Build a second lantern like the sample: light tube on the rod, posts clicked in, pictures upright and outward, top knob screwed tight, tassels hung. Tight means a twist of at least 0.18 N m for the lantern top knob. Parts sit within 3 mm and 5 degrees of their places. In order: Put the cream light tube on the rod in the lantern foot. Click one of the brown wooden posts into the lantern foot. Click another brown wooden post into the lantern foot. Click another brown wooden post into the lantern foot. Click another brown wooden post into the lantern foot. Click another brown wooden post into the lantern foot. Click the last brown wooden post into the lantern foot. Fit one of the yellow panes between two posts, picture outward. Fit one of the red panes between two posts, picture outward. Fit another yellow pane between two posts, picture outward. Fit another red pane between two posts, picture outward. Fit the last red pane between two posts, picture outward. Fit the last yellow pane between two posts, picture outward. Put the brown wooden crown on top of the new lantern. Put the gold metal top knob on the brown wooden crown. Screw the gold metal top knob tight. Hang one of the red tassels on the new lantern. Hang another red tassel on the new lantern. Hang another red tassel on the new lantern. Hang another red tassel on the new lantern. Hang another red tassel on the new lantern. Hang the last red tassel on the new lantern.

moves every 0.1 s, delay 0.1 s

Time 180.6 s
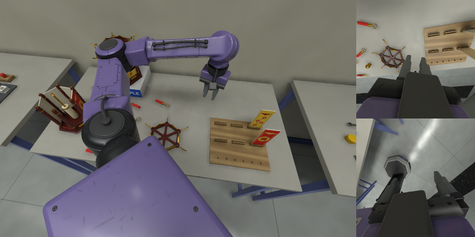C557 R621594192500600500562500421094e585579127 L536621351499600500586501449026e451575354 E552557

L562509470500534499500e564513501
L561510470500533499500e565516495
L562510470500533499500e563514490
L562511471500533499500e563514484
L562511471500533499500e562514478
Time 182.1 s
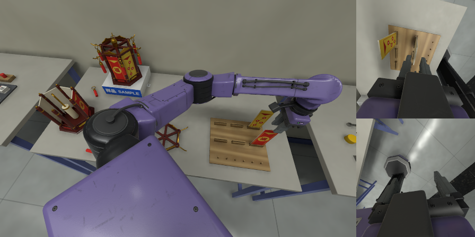C557 R621595192500600500562500421094e585579127 L599632321500600500486500401026e517588334 E552557

hold
hold
L499508500
L499517500
L499525501
L500527501e497515497
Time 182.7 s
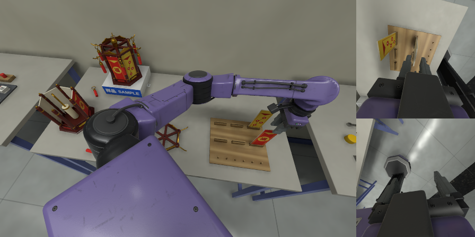C557 R621595192500600500562500421094e585579127 L599636321500600500486500401026e516590334 E552557

L500525501e498515496
L500520500
L500512500
hold
hold
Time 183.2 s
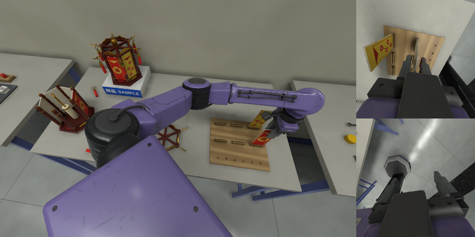C557 R621595192500600500562500421094e585580127 L598645321500600500486500401026e516595333 E552557

hold
L500500500500500500475
hold
hold
hold
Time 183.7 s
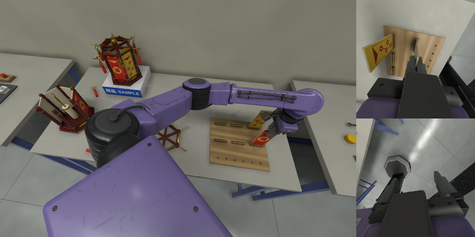C557 R621595192500600500562500421094e585580127 L599646321500600500486500401008e516595333 E552557

L500494500
L500484500
L500469500e501486504
L499456500e503481504
L499447500e504474504
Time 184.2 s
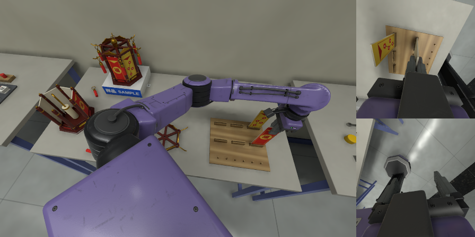C557 R621595192500600500562500421094e585579127 L599638321500600500486500401008e516592334 E552557

L500442500e505470502
L500448500
L500459500
L500474500
L500487500
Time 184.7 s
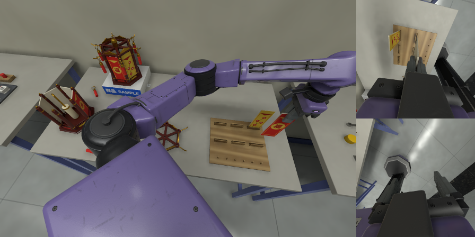C557 R621595192500600500562500421094e585579127 L599615321500600500486500401008e518580335 E552557

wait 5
L499500500
hold
hold
hold
B500500503
B500500513
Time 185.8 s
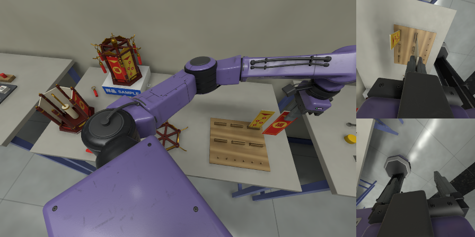C557 R621595192500600500562500421094e585579127 L598613321500600500486500401008e518577335 E552557

B500500528
R500499502 L499500502 B500500543
B500500554
R499499503 B500500563
R499500502 L498500501 B500500570
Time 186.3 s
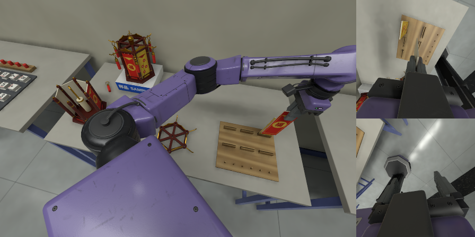C557 R621595192500600500562500421094e585579128 L598613322500600500486500401008e518577335 E552557

L498500500500499500500 B500500573
B500500573
B500500569
B500500564
B500500555
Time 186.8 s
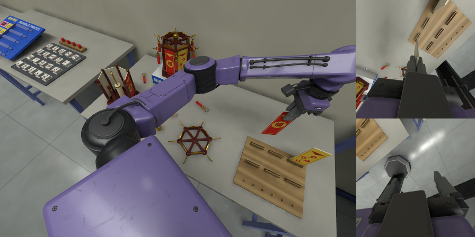C557 R621595193500600500562500421094e585579127 L598613322500600500487500401008e517577335 E552557

L500499499 B500500544
R500500498 B500500531
L501499498 B500500517
R500500497 L502500498
hold
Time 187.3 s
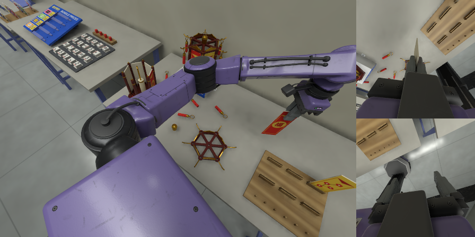C557 R621595192500600500562500421094e585579127 L598613321500600500487500401008e518577335 E552557

hold
hold
hold
L485501506500501500500
L470502511500503500500
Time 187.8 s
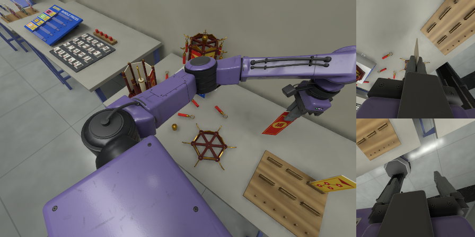C557 R621595192500600500562500421094e585579127 L598613321500600500487500401008e518577335 E552557

L453502517500504500500e459507532
L443503521499505500500e450510533
L436504524499506501500e442508532
L433504524499506501500e436506528
L432504524500507501500e435504522
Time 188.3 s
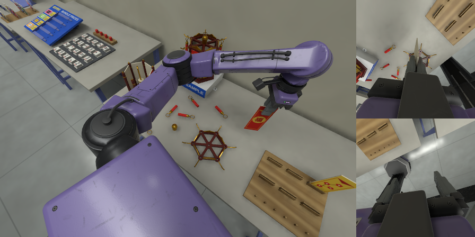C557 R621595192500600500562500421094e585579127 L578615329501600500481500402008e499581348 E552557

L431504525500507501500e432503516
L430504525500507502500e430502510
L430504525500506501500e429499503
L431505525500506501500e426495497
L431505525500506501500e425491490
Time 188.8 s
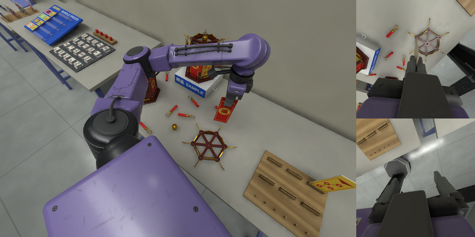C557 R621595192500600500562500421094e585579127 L546617341501600500470501405008e466582356 E552557

L431505525500506501500
L431505525500507501500
L431505525499507501500
L431505525500507501500
L431505525500506501500e443468455
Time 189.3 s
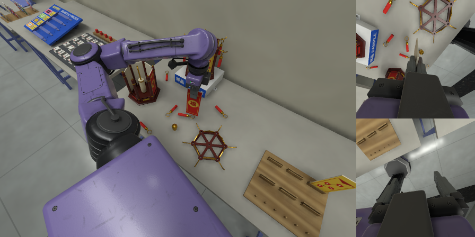C557 R621594192500600500562500421094e585579127 L514619352501600500461500408008e431574346 E552557

L432505526500506501500e450469452
L432505526500506501500e460476453
L432505526500507500500
L433506525500507500500
L433507525500507500500
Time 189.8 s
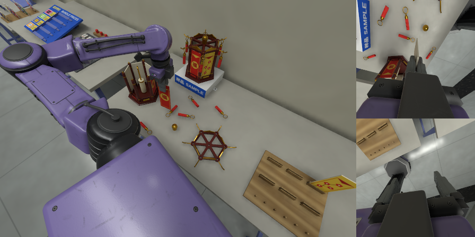C557 R621595192500600500562500421094e585579127 L482622364500600500451500413008e408563325 E552557

L433508526500507501500
L433509526501506501500
L434511526501506501500
L435513527500507501500
L440517530500508501500
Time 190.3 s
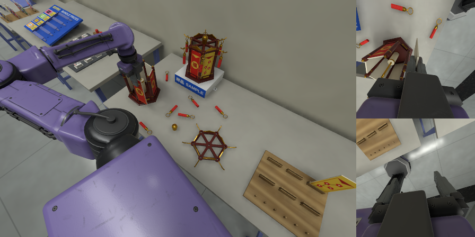C557 R621595192500600500562500421094e585579127 L450626376501600500443500418008e400564309 E552557

L449521532500508501500
L467521532501507501500
L485518529501506500500
L502513524
L511509519
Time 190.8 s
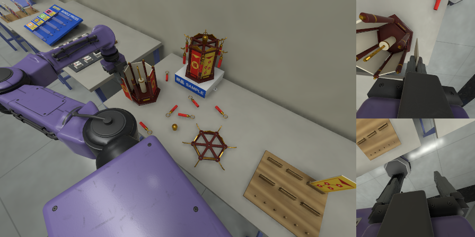C557 R621595192500600500562500421094e585579127 L430635390500600499434500425008e401569312 E552557

L511505512
hold
hold
hold
hold
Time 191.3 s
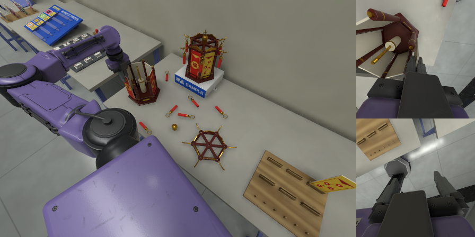C557 R621595192500600500562500421094e585579127 L432638395500600500433500426008e403570317 E552557

hold
L501499500
L501499500
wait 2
L505500504500501501500
L509500508
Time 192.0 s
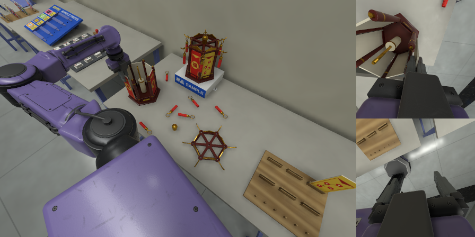C557 R621595192500600500562500421094e585579127 L433637395500600500433500426008e403570317 E552557

L509501508
L506502506
L502503502
L501503500
L500504500
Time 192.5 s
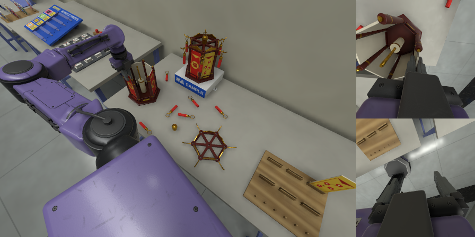C557 R621595192500600500562500421094e585579127 L435638398499600500432500427008e405571321 E552557

L500506500
L500508500
L500510500
L500510500
L500509500
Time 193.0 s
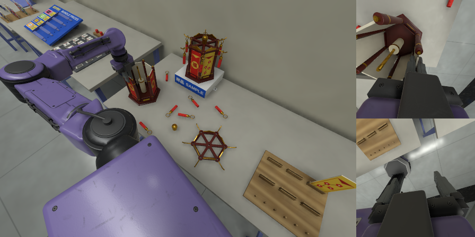C557 R621595192500600500562500421094e585579127 L435641398500600500432500427008e405571321 E552557

L500505500
L500502500
hold
hold
hold
L499500500500500500510
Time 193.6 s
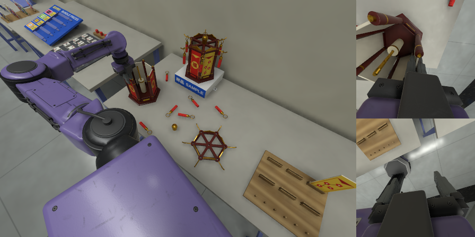C557 R621595192500600500562500421094e585579127 L435644398500600500432500427008e405571322 E552557

L499500499500500500505
L500499499500499500500
L500497500500495500500
L500494500500491500500
L500491500500491500500
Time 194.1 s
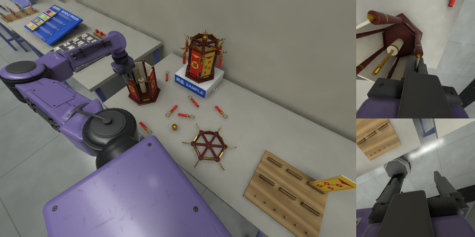C557 R621595192500600500562500421094e585579127 L435643398500600500434500425013e405571321 E552557

L500488500500494500500
L500487500
L500485500
L501485500
L501483500
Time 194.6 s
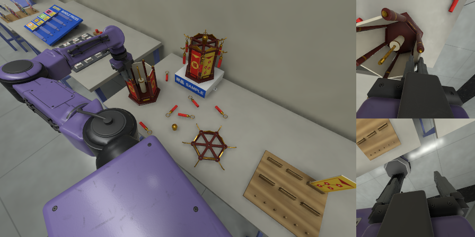C557 R621595192500600500562500421094e585579127 L435638398500600500441500420013e405570321 E552557

L500477500
L500468500
L500455500
L500445500
L500442500
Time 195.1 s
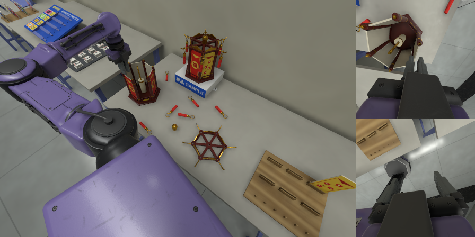C557 R621595192500600500562500421094e585579127 L436625398500600500440500420013e404568320 E552557

L500445500
L500456500
L500468500
L500482500
hold
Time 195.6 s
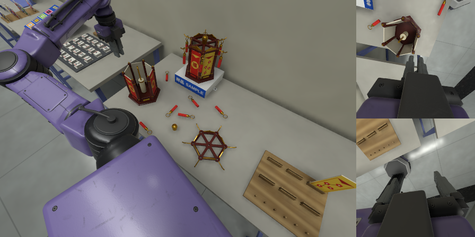C557 R621595192500600500562500421094e585579127 L435601398500600500441500420013e406563321 E552557

hold
hold
hold
hold
B501500497
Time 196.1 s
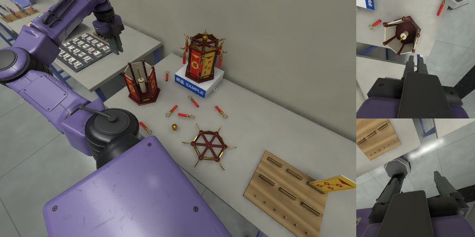C557 R621595192500600500562500421094e585579127 L435600398500600500440500420013e406563321 E552557

B502500489
B504500477
R501501499 L502500501 B507500464
B510500452
L503500501 B512499442
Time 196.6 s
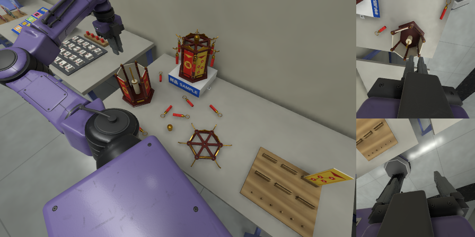C557 R621595192500600500562500421094e585579127 L436600398500600500440500420013e407563321 E552557

R501500499 L503500500 B513499435
B514499430
B514499426
B515499423
B515499423
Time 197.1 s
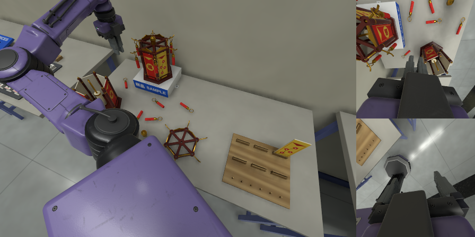C557 R621595192500600500562500421094e585580127 L436600398500600500440500420013e406563322 E552557

B515499426
B514499430
B513499436
B511499444
B510499454
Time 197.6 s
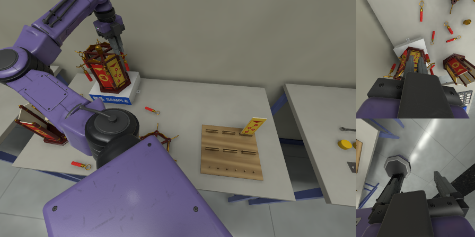C557 R621595192500600500562500421094e584580127 L436600398499600500440500420013e406563322 E552557

R499500500 B507500465
R500500501 L498500500 B505500476
B502500488
R499499501 L497500499
hold
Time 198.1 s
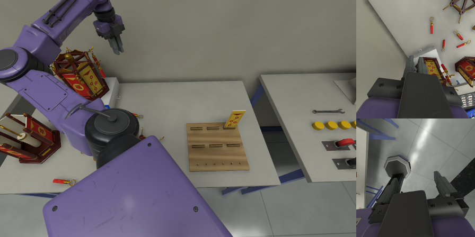C557 R621595192500600500562500421094e584580127 L435600398499600500440500420013e406563321 E552557

hold
hold
hold
E504500
E522500
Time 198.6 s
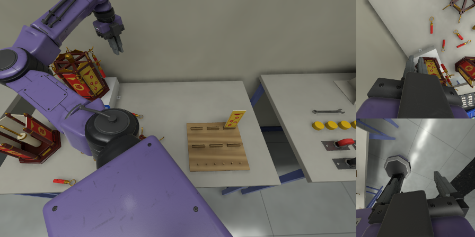C557 R621595192500600500562500421094e585579127 L435600398500600500441500420013e406563321 E552557

E547500
E565500
E563500
hold
hold
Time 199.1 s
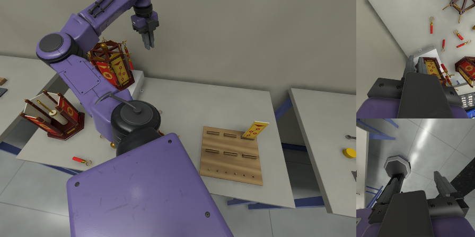C557 R609595166500600500542500409094e559579111 L474600408500600500424500435013e429563340 E565557

hold
hold
hold
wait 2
L509503492500498500513
L520506484500496500500
